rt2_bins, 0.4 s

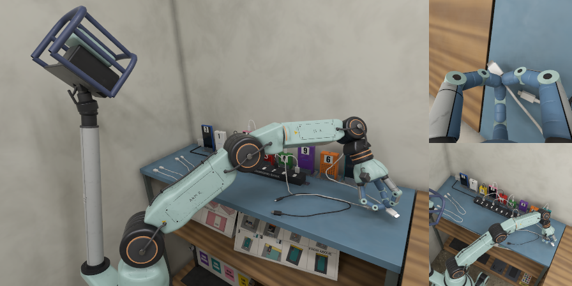R 475 -512 40, -20 -52 -83, 34 76 -55, 2, tips 0 -7 131, 10 5 131, -8 4 132. Base. Camera -294 -567 527, 69 64 -34, 65 -75 -11

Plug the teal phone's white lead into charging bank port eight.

0 128 140 154 130 114 125 255 128 128 128 128 128 128 128 128 128 128 128 128
